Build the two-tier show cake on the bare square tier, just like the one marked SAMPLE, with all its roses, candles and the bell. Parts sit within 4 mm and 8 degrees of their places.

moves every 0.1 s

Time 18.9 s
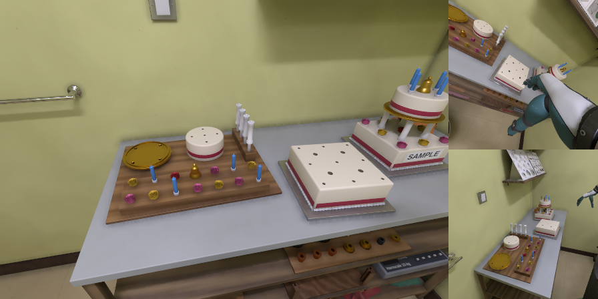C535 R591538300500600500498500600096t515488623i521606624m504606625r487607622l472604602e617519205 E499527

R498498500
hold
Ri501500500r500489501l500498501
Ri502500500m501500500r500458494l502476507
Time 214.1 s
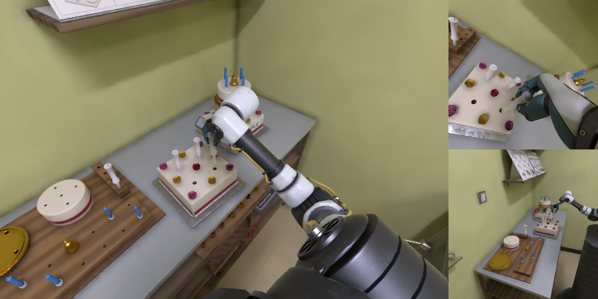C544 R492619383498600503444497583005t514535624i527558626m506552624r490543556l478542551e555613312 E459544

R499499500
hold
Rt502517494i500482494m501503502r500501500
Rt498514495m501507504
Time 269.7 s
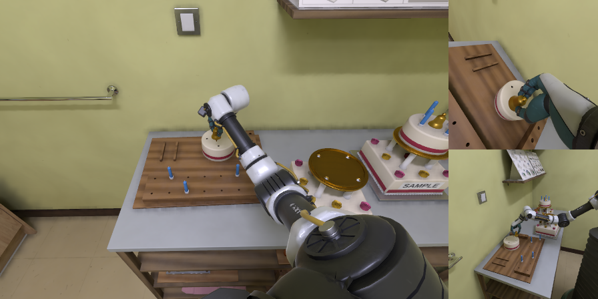C544 R494635415500600500454500589019t515529624i524565625m506561625r490542556l478542551e534608323 E459544

B491462528
R499498498 B491464526
B492467523
B493471521
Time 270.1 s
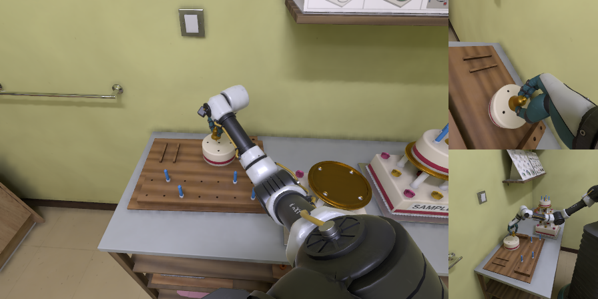C544 R494635415500600500454500589019t515529624i524565625m506561625r490542556l478542551e533608321 E459544

B494475518
B495479515
B496484512
B497489508
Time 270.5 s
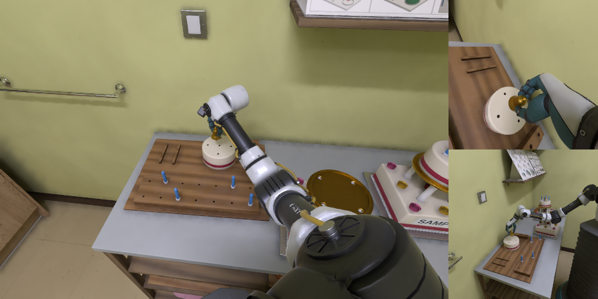C545 R494635415500600500454500589019t515529624i524565625m506561625r490542556l478542551e532608321 E459544

B498495504
hold
hold
hold
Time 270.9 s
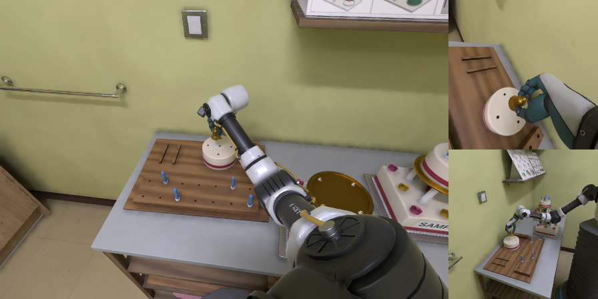C544 R494635415500600500454500589019t515529624i524565625m506561625r490542556l478542551e533608321 E459544

hold
Rt502510498i499494498r500501500
hold
hold
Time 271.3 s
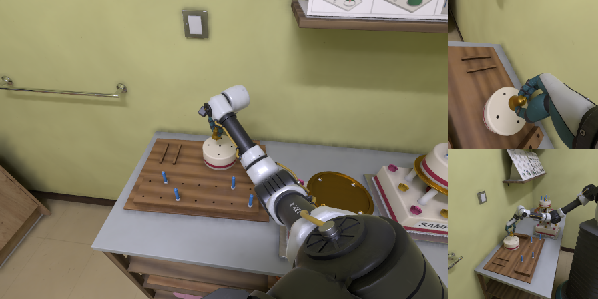C544 R494635415500600500454500589019t515528624i524564625m506560625r490543556l478542551e533608322 E459544

hold
R503503502500503500500
R506509506500506500500
R507515507500506500500
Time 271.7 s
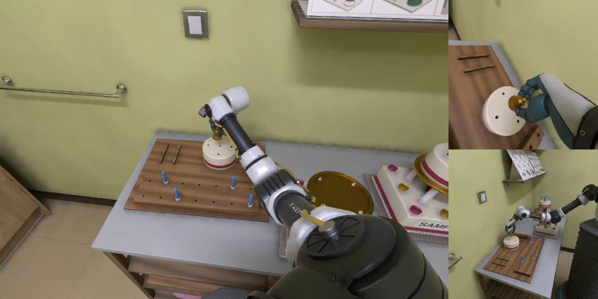C544 R496637417500600500458500591019t516528624i524564625m506560625r490543556l478542551e533608322 E459544

R505517504501504500500
R502511501t500511497
R501503499500501499500
R500498498
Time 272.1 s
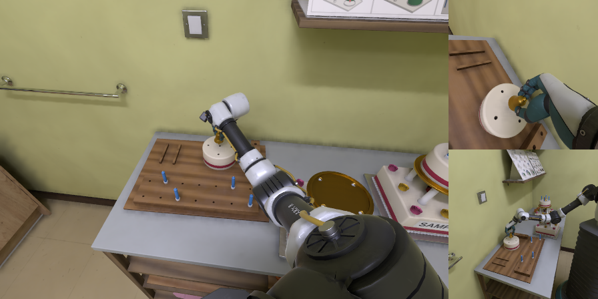C544 R497643418500600500461500592019t516528624i524564625m506560625r490543556l478542551e532609321 E459544

hold
hold
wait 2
R501498499
R502497500501500500500
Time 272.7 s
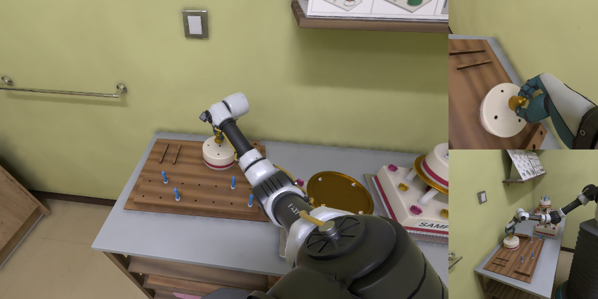C544 R497643418500600500461500592019t515528624i524564625m506560625r490543556l478542551e532609321 E459544

R503499501
R502501500
R501503499
R500504498
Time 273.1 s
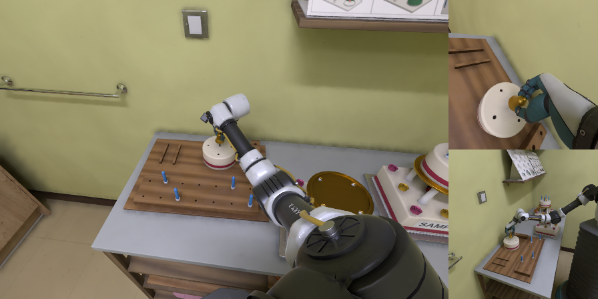C544 R498644419500600500461500592019t515528624i524564625m506560625r490543556l478542551e532609321 E459544

R499505498
R499504498
R500504498
R500504498
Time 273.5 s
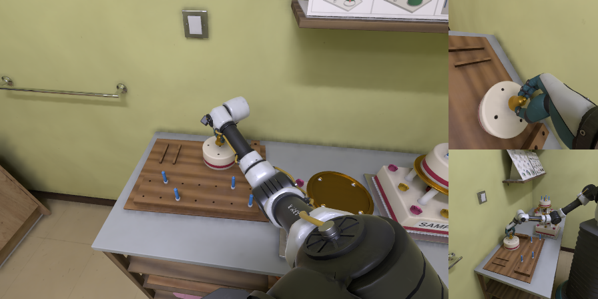C544 R498647419500600500461500592019t515528624i524564625m506560625r490543556l478542551e532609321 E459544

R500504498
R500504499
R500504499
R499503499
